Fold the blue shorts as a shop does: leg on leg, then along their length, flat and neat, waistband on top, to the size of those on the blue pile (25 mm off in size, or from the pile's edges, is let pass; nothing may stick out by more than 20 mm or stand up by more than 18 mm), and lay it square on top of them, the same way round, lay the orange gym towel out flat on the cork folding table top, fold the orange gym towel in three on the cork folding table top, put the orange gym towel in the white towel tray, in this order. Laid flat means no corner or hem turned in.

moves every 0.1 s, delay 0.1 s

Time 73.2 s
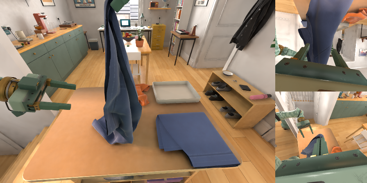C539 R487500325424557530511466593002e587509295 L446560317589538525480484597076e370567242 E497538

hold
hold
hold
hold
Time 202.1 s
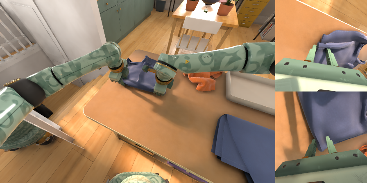C553 R528612337505596527532473591027e591536301 L481614353513596523532474591026e418564295 E500553

R501500503505500498495 L501500503504500498495
R502500503505500498500 L501500503505500497500
R502500503505500497494 L501500503506500497494
R501500503506500496500 L501500503507500497500
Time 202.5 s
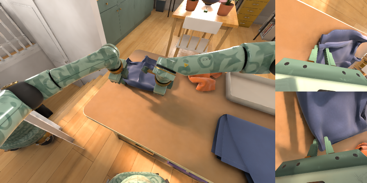C553 R529612338508594534531466589018e590536301 L481614354517594530531466589017e416566294 E500553

R501500503508500496495 L501500503507500496495
R501500502508500497500 L501500503507500496500
R501500502506500497493 L501500502507500497493
R501499502504500498493 L501500502504500498493
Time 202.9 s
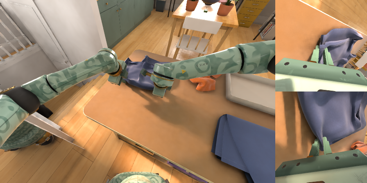C553 R529612339513589544529455584011e588535302 L482614355521589539529456585012e413569291 E500553

R501500502501500499495 L500500502501500499494
R501501502500500500495 L501500502500499500494
R501501501500500500495 L501501501500499500495
L500501501500500500495
